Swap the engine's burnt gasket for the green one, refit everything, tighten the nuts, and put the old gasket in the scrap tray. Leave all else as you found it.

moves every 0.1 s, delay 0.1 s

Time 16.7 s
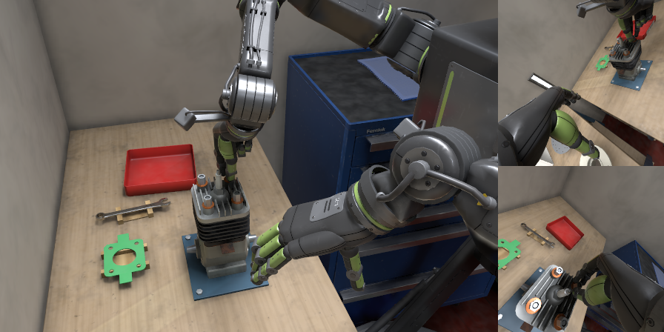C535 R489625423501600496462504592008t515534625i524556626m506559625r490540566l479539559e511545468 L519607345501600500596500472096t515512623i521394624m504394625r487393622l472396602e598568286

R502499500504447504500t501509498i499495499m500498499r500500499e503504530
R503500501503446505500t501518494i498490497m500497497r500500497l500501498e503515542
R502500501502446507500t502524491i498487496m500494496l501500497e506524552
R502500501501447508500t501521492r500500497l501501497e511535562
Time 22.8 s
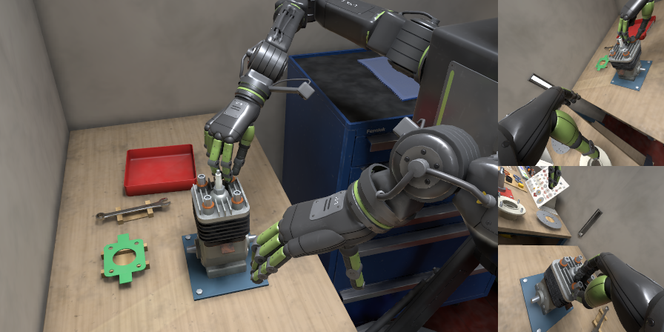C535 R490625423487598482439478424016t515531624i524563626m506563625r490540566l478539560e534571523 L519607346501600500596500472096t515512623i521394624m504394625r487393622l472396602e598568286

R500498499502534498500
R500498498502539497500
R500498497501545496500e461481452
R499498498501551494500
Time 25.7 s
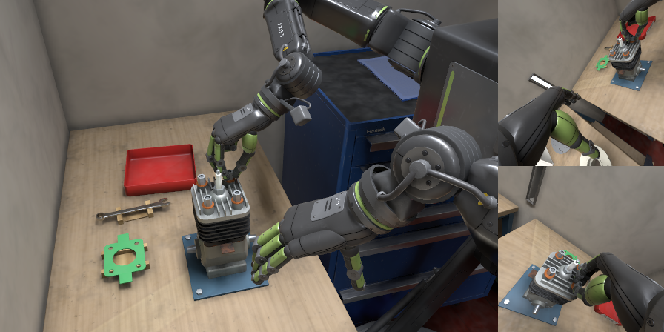C535 R490624423486599495405485472004t516536624i524554625m506558625r490540560l479540555e521559507 L520607346500600500596500472096t515512623i521394624m504394625r487393622l472396602e598568286

R500500502497462503500i499493497m499492496l500501498
R500500501498468502500e519507519
R499500500498475501500
R499500500498479500500t499513496i498494498r500501499l500501499
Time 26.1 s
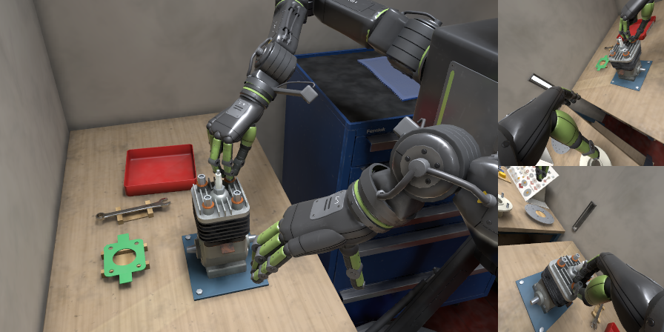C535 R490624424487598484437479425004t516537624i524554625m506558625r490541557l479541552e532566522 L519607346500600500596500472096t515512623i521394624m504394625r487393622l472396602e597568286

R499500500499480501500
R499500500499479501500e498507499
R498500500499478500500r499501499
R498500500500476500500e492513496
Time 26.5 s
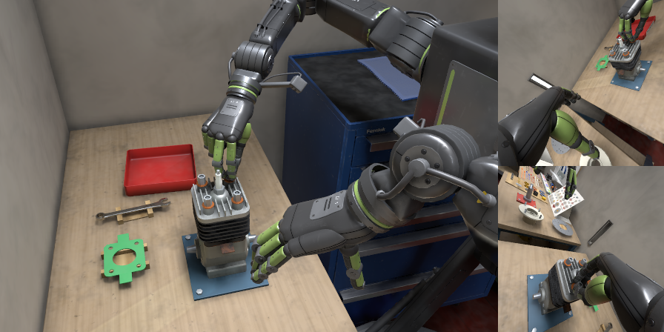C535 R490624424491597479463477410004t516536624i524554625m506557625r490542557l478542551e533567523 L519607346500600500596500472096t515512623i521394624m504394625r487393622l472396602e597568286

R498500500500474500500
R498500500500474500500e486513490
R498500499501469500500t497513495
R498500499502457500500
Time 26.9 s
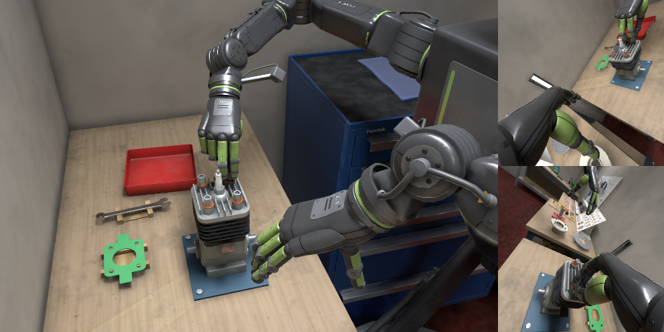C535 R489624424498597477494477403004t516537624i524555625m506557625r489542556l478542551e529572520 L520607346500600500596500472096t515512623i521394624m504394625r487393622l472396602e597568286

R498499498503448501500
R499499497504445502500
R500499496505444504500
R501499496505444506500e472494440
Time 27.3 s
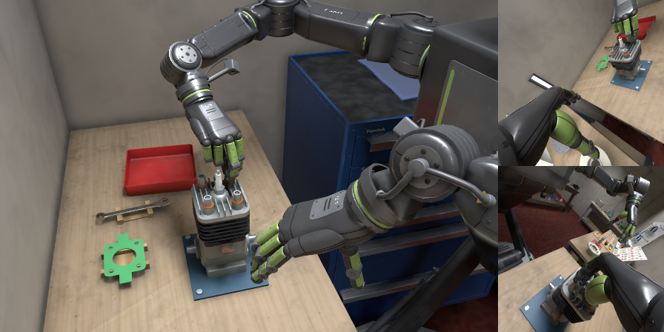C535 R489624424510598486564483425004t516538624i524555626m506558625r489542556l478542551e514573502 L519607346501600500596499472096t515512623i521394624m504394625r487393622l472396602e597568286

R502498497504445507500e480488445
R502498498502444507500
R503498498501449507500e492491464
R503498499501461505500
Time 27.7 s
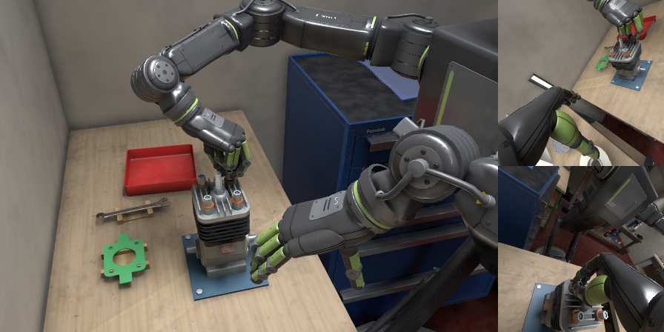C535 R489624423505600497600495498004t515537624i524555625m506558625r489542556l478542551e506570480 L519607346501600500596500472096t515512623i521394624m504394625r487393622l472396602e598568286

R502498499501474503500e498492483
R502499499500488501500
hold
hold
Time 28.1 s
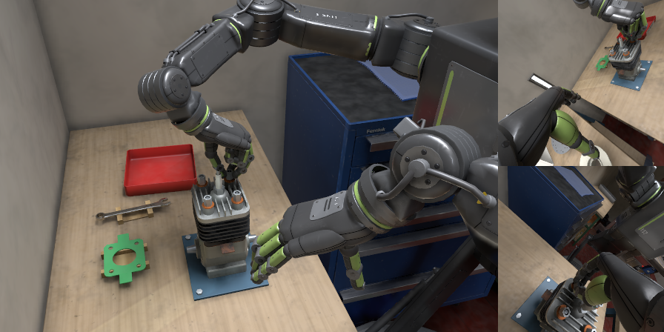C535 R489624423500600498593501538004t515537624i524554625m506558625r489542556l478542551e505567474 L519607346500600500596500472096t515512623i521394624m504394625r487393622l472396602e598568286

Rt499510497i499495498m500493497
R502498500501501500500t499504499i500498499m500497499
R502499500501502500500t500499500i500501500m500501500
R501499500500504500500t500497500i500504500m500503500
R501499500500513499500t500496500i500505500m500505500
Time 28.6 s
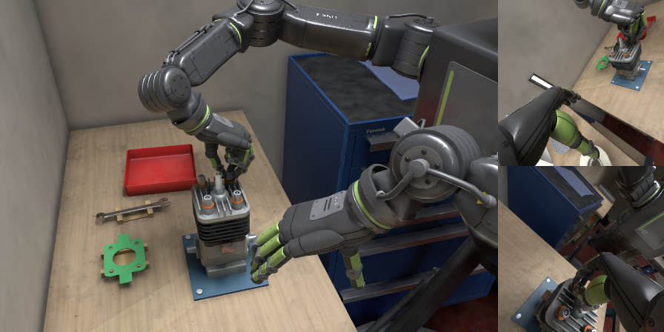C535 R489624423500600499593500537006t515535624i524554625m506558625r489542556l478542551e505567473 L519607346500600500596500472096t515512623i521394624m504394625r487393622l472396602e598568286

R501499500501524497500e501502507
R500499501501537495500t500499500m500501500
R500499501499549494500e506506530
R500500503498554493500
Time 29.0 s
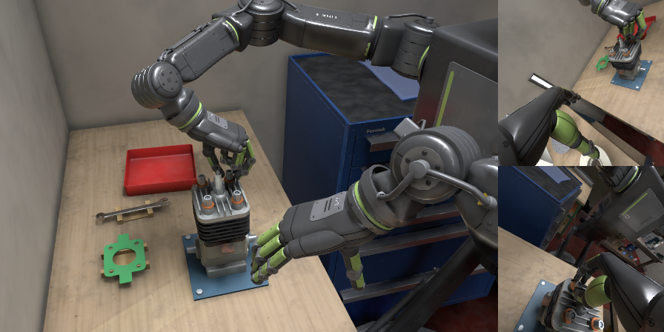C535 R489624422504600499600496503014t514532624i524560625m506563625r489542556l478542551e506568478 L519607345500600500596500472096t515512623i521394624m504394625r487393622l472396602e598568286

R501499503497554493500i500503500r500499501l500499501e518505549
R502499503495554494500t500499500m500501500r501497503l500500503
R502499502494554496500r500498506l500499504
R503499502495554498500m501501500r500499505l501497504e537503553
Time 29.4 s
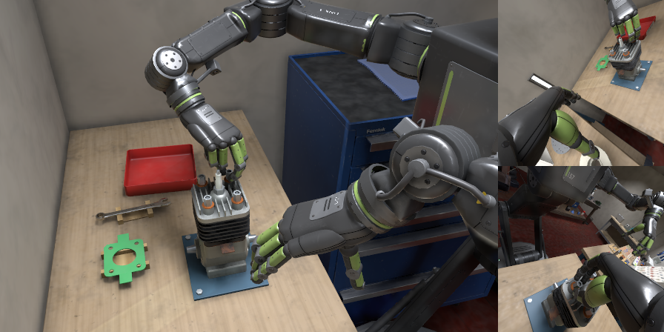C535 R489624423511599488569484429014t515532624i524562625m506562625r490541557l478541552e513571499 L519607346500600500596500472096t515512623i521394624m504394625r487393622l472396602e598568286

R503499501496552499500l501498504
R504498500497542500500r500500502l501499504
R504498499498531500500r500500502e521496519
R503499498499526500500r500500502
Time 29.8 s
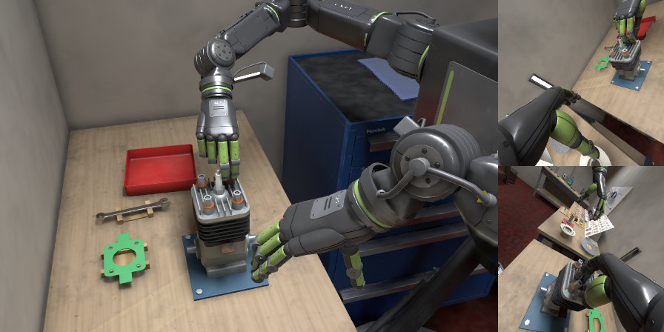C535 R489624424500597477502477403016t515532624i524562625m506563625r490540562l478539557e528572519 L520607346500600500596500472096t515512623i521394624m504394625r487393622l472396602e598568286

R502499498500525501500r500500502
R502499499501524500500r500500502
R502499499501523499500e504501503
R502499499501524499500
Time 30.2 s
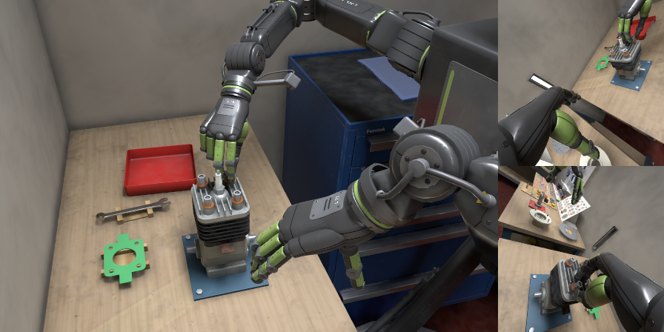C535 R489624424492597478470476408015t515532624i524562625m507562625r490540565l479539559e534570523 L519607346501600500596500472096t515512623i521394624m504394625r487393622l472396602e597568286

R502499499501524500500e497504498
R502498499501524500500
R501499499502530499500
R500499498502535498500
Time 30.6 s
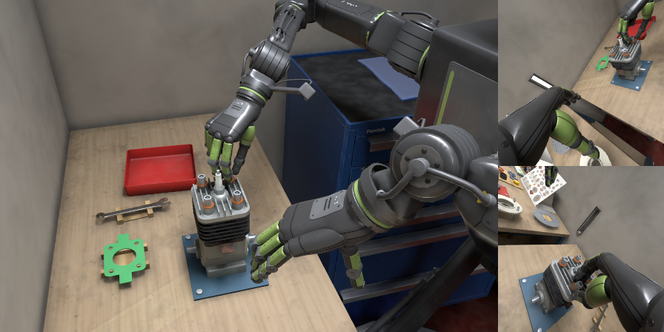C535 R490624423487598482440478423016t515532624i524562625m507563625r490540566l479539559e533571523 L519607346500600500596500472096t515512623i521394624m504394625r487393622l472396602e598568286

R500498498501539497500
R500498498502546495500
R499498498502552494500e458479438
R499498499501554493500
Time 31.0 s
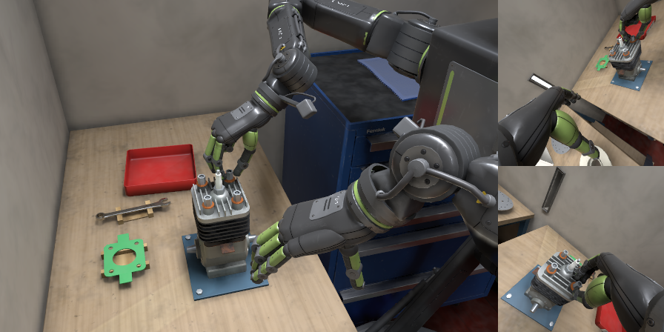C535 R490624423486599494404485475016t515532624i524562625m507563625r490540566l479539559e520567509 L519607346501600500596500472096t515512623i521394624m504394625r487393622l472396602e597568286

R499498499500555493500e474488441
R501499500498555492500t501500500e484482447
R501498501497552493500e493474455
R500498502498542496500e498477467
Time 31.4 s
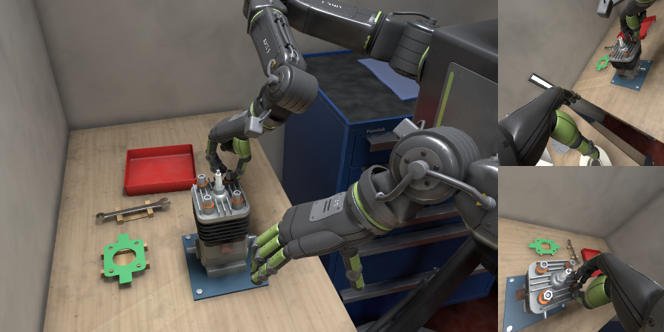C535 R489625423495600500410496544017t514531624i524562625m507563625r490540566l479539559e509560484 L519607345501600500596499472096t515512623i521394624m504394625r487393622l472396602e598568286

R501499501499530498500e500484478
R501499501499516499500
hold
hold
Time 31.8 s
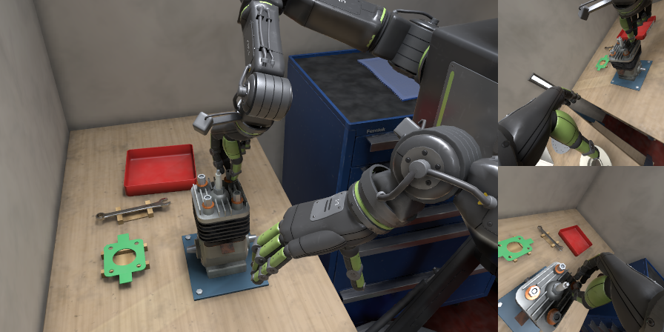C535 R490624423500600497449502586017t515531624i524562625m507563625r490540566l479539559e509553474 L519607345500600500596500472096t515512623i521394624m504394625r487393622l472396602e598568286

Rt500501500m500499500
R501499501500499500500t500505500i500496500m500496500
hold
R501499500500498500500t500505500i500496500m500495500
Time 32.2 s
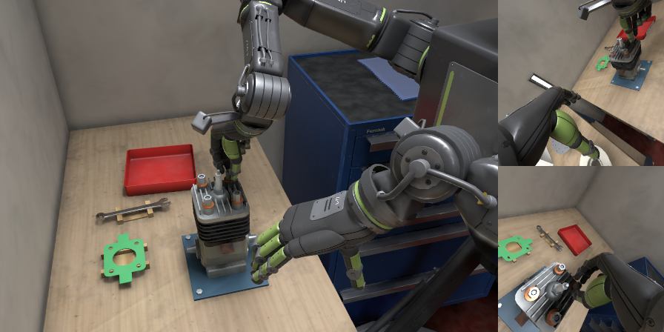C535 R490624423501600497449503586016t515531624i524562625m507562625r490540566l479539559e509553474 L519607346500600500596500472096t515512623i521394624m504394625r487393622l472396602e598568286

R500499500500496500500t500499500i500495500m500495500
R500499501501488501500m500495500
R501499501502476502500i499495500m500501500
R502499500503462503500i499495500m500502500e506495519
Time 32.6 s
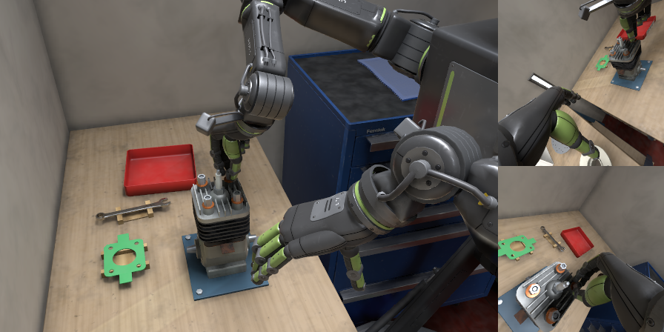C535 R490624423500600498441502581009t515533625i524556625m507556626r490540566l479539559e509553475 L519607345500600500596500472096t515512623i521394624m504394625r487393622l472396602e598568286

R502499500503452505500t500504499i499499499m500498499
R503499500502448507500t500509498i499498499m500494499r500500499l500500499e514501542
R504500501501447507500t501514496i499496497m499492497r500500497l500500497
R503499502500446507500t501516495i499493497m499493497l501500497e526528566
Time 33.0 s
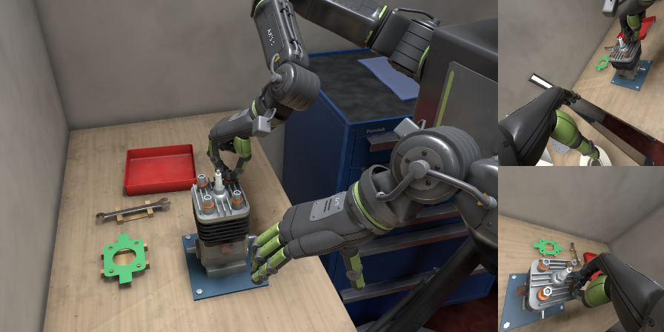C535 R489624423493600500404493526007t516533625i523555625m507556625r490540566l479539559e513552488 L519607345501600500596500472096t515512623i521394624m504394625r487393622l472396602e598568286

R502499503499447507500t500514495m499492496r500500497
R502500503497453506500r500500497l501501498
R501500503497460504500l501501498
R500500502498464502500t499512496m500491496r500500497l500500498e525513527
